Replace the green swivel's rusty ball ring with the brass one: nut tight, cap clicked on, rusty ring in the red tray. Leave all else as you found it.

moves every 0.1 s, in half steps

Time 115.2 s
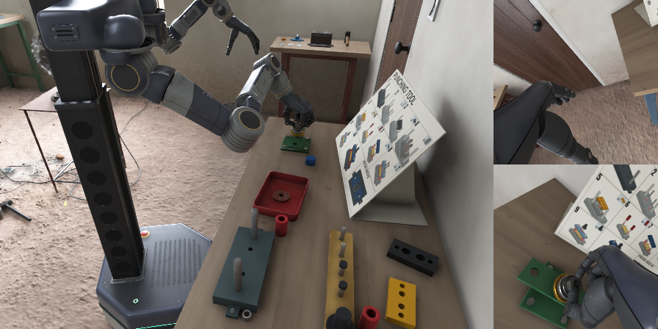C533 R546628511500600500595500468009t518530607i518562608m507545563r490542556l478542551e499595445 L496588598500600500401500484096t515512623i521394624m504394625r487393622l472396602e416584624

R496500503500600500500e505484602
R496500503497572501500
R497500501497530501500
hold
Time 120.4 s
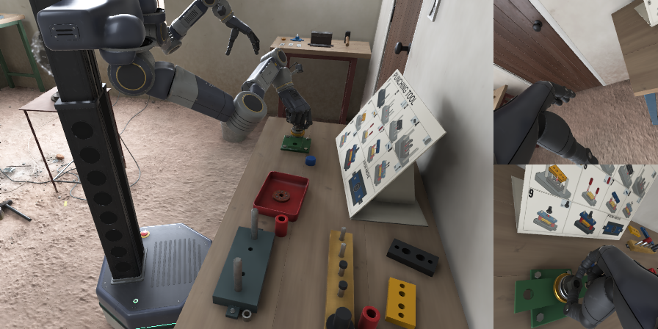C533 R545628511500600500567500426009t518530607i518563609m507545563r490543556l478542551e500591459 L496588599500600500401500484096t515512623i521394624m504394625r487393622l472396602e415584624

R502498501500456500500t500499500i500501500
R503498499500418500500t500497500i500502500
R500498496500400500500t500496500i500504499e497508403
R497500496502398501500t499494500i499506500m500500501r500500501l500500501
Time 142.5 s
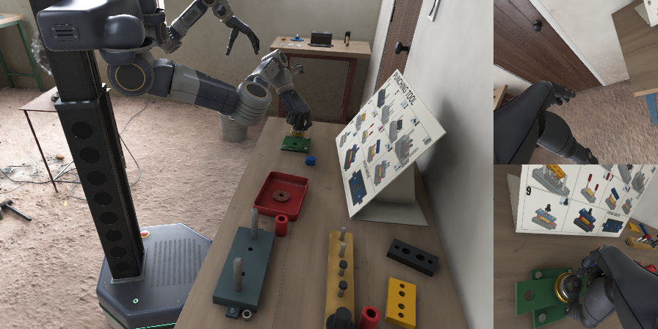C533 R545630511500600501559500419010t517530607i518564608m507545562r490543556l478542551e503584458 L496588599500600500401500484096t515512623i521394624m504394625r487393622l472396602e416584624

R499502502500566500500
R497502501500548500500e495486547
R498502499500522500500
Rt504517490i505480487
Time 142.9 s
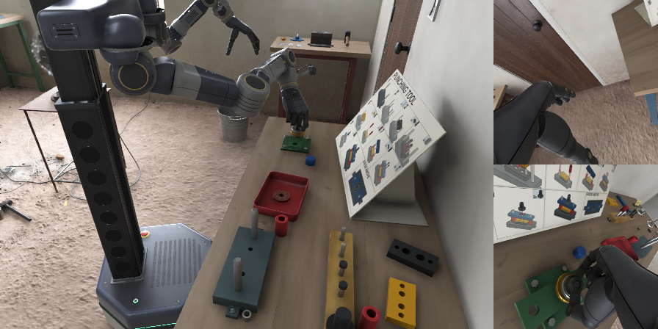C533 R545630511501600501535500406010t514530607i518564608m507545562r490543556l478542551e503581466 L496588599500600500401500484096t515512623i521394624m504394625r487393622l472396602e416584624

hold
Rt504518491i504480487
R496502498499494502500t502509496i502490495
R496502498499482502500t500499500i500499500
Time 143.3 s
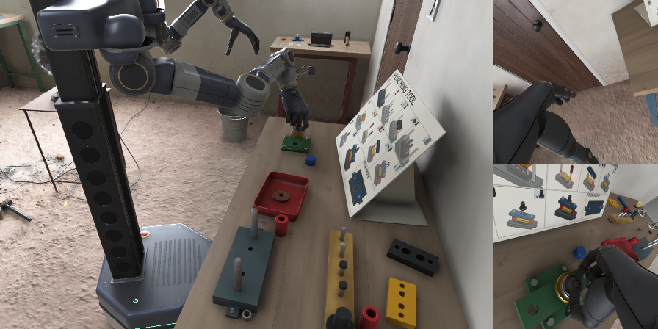C533 R545630511500600500538500408010t515530607i518564608m507545562r490543556l478542551e503582466 L496588599500600500401500484096t515512623i521394624m504394625r487393622l472396602e416584624

R498502499499482502500t499498500i499502500
R498502499t498497501i499503500
R498500499500498500500t499496501i499504500
Rt500492500i499509500m500499503r500498502l500499502
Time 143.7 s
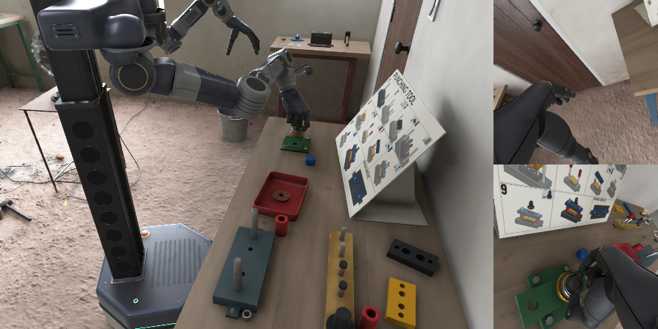C533 R545630512500600500544500410016t514526607i517567608m507545563r490543556l478542551e503582464 L496588599500600500401500484096t515512623i521394624m504394625r487393622l472396602e416584624

Rt501492500i498512499m500498507r500499504l500499503
Ri499510499m500499508r500497505l501498506
Rt502498500i500503500m500500506r500499506l500500504
R498500495i500498500m500500505r500500504l500500502
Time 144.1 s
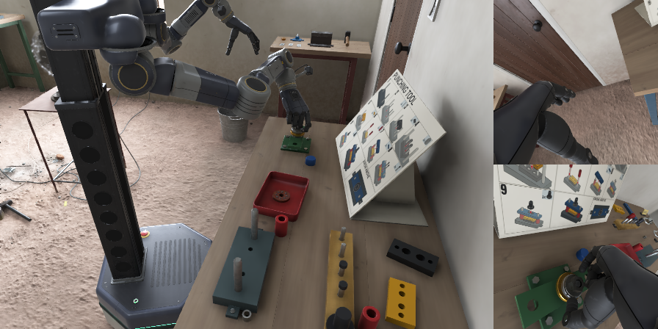C533 R545630512500600500544500410027t515519607i516578607m507543571r490540561l478540556e503582464 L496588599500600500401500484096t515512623i521394624m504394625r487393622l472396602e416584624

Rt501500499r500501503l500500502
Rr500500502
Rr500500502
Rl500500501
R499494497r500500501
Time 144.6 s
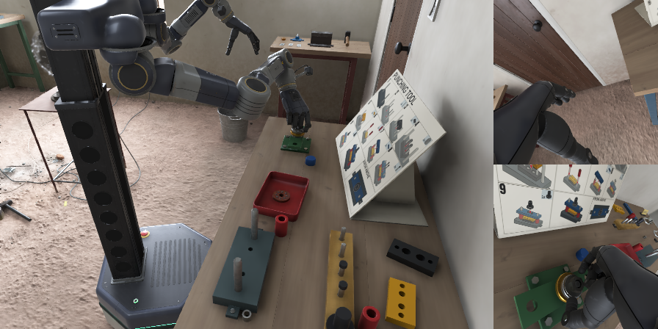C533 R545630511500600500544500410026t516519606i516575607m507543574r490541565l478540558e503582464 L496588599500600500401500484096t515512623i521394624m504394625r487393622l472396602e416584624

R499478497l501500501
R498466495500496500500e510474494
R503470481500484500500e513476471
R509482466500472500500l500499501e510490447
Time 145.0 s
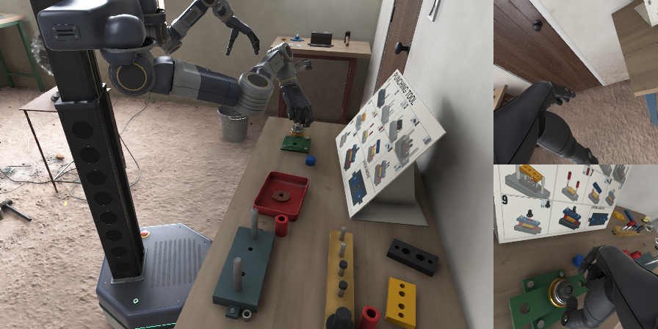C533 R546624509500600500551500414026t516519606i516575607m507543574r490541566l479540559e505578461 L496588599500600500401500484096t515512623i521394624m504394625r487393622l472396602e416584624

R511492454500466500500
R511496445500464500500
R512496443500466500500
R515498442500466500500
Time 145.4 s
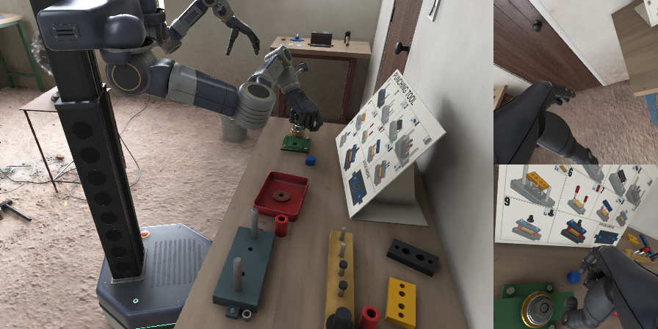C533 R549624497500600500572500431026t516519606i516575607m507543574r490541566l479539560e505579444 L496588598500600500401500484096t515512623i521394624m504394625r487393622l472396602e416584624

R515504442500464500500e490498417
R514510444500466500500e484498419
R514518448500466500500e479504425
R511528454500466500500e473512431
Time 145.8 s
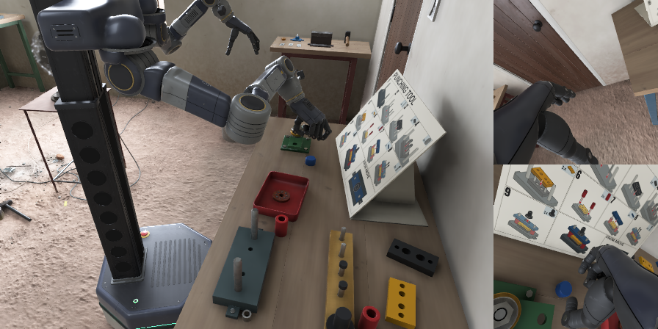C533 R552627486500600499588500453026t516519606i516575607m507543574r490541566l479539560e502579427 L496588599500600500401500484096t515512623i521394624m504394625r487393622l472396602e416584624

R508538464500466500500e472516442
R506542476503466499500e473516452
R502536488503466499500
R500528496500468500500
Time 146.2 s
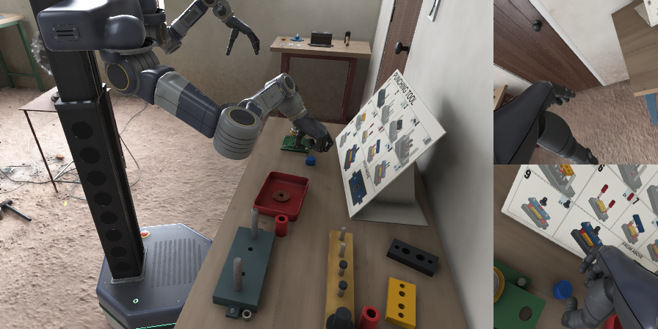C533 R554635481500600500597500474026t516519606i516575607m507543574r490541566l479539560e496582415 L496588598500600500401500484096t515512623i521394624m504394625r487393622l472396602e416584624

R499516497500482500500
hold
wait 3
R498498499
R497498501
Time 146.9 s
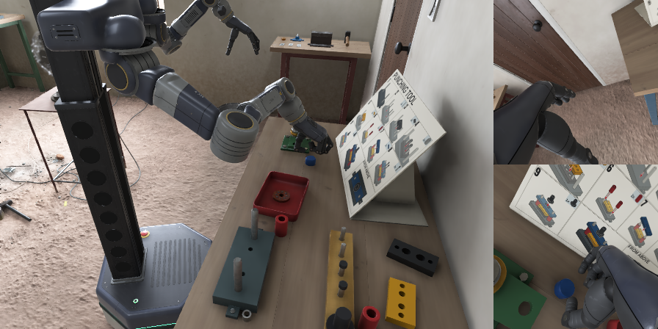C533 R554637481500600500598500482026t516519606i516575607m507543574r490541566l479539560e494583413 L496588598500600500401500484096t515512623i521394624m504394625r487393622l472396602e416584624

hold
hold
R498502499
R498514499
